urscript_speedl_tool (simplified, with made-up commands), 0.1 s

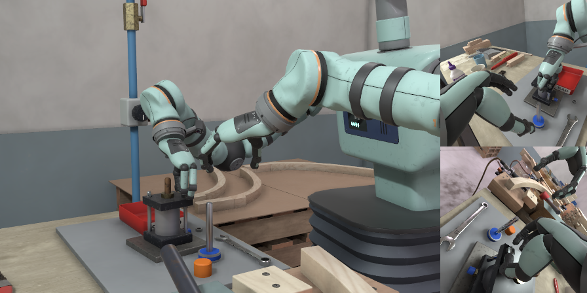R -67 236 894, 0 100 0, 37 0 -93, 10, tips 14 23 90, 14 56 91, 6 36 62. L 19 146 778, -7 82 57, 99 0 11, 60, tips 12 -3 105, 20 -75 105, 6 -76 105. Base. Camera 346, 0 15 99, 100 0 0

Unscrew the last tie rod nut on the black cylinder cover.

right: speedl(in_tool([-0.008, -0.008, -0.013, -0.01, 0.01, 1.44]), a=5)
right: rq_move(222)
right: set_thumb([0.000, 0.000, 0.000])
right: set_index([0.000, 0.000, 0.000])
right: set_middle([0.000, 0.000, 0.000])
left: speedl(in_tool([0.000, 0.000, 0.000, 0.00, 0.00, 0.00]), a=5)
left: rq_move(64)
left: set_thumb([0.000, 0.000, 0.000])
left: set_index([0.000, 0.000, 0.000])
left: set_middle([0.000, 0.000, 0.000])
set_base([0.000, 0.000, 0.00])
